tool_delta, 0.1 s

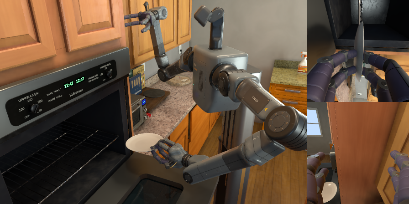R -130 140 1395, -64 16 -75, -77 -10 63, 151, tips 22 -87 176, 22 87 176, -22 87 176, -22 -87 176. L -11 690 977, -73 9 68, -6 -100 7, 0, tips 22 7 175, 22 -10 174, -22 -11 174, -22 6 175. Camera 956, -2 41 91, 100 4 0

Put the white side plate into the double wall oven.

R500500500 L551513504499507499500t501475485i500534481m500531483r500463474
